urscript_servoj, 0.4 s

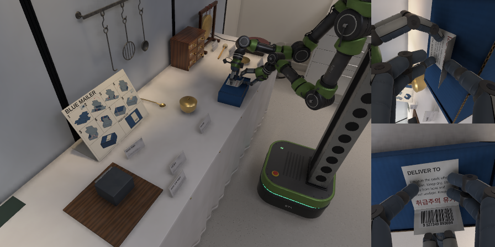R joints -18 21 81 37 -87 109, 580 9 96, 5 -1 -100, 1 -100 1, 38, tips 0 -29 145, 12 28 146, -12 26 146. L joints -40 -3 107 -16 -88 44, 520 4 122, 88 8 -47, -46 -5 -88, 25, tips 0 25 146, 12 -17 147, -12 -18 147. Torso joints 618. Base. Camera 262 1423 1006, 31 -67 -67, -91 -42 1
servoj([-0.3158, 0.3739, 1.4091, 0.6429, -1.5128, 1.9088]) # right
rq_move(177) # right
set_thumb([0.000, -0.029, 0.145]) # right
set_index([0.012, 0.028, 0.146]) # right
set_middle([-0.012, 0.026, 0.146]) # right
servoj([-0.7012, -0.0519, 1.8648, -0.2716, -1.5331, 0.7673]) # left
rq_move(205) # left
set_thumb([0.000, 0.025, 0.146]) # left
set_index([0.012, -0.017, 0.147]) # left
set_middle([-0.012, -0.018, 0.147]) # left
set_torso([0.618])
set_base([0.000, 0.000, 0.0000])

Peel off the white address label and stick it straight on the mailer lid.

servoj([-0.3176, 0.3672, 1.3997, 0.6404, -1.5079, 1.9059]) # right
rq_move(170) # right
set_thumb([0.000, -0.030, 0.146]) # right
set_middle([-0.012, 0.030, 0.147]) # right
servoj([-0.7121, -0.0601, 1.8834, -0.2734, -1.5452, 0.7748]) # left
rq_move(234) # left
set_thumb([0.000, 0.019, 0.145]) # left
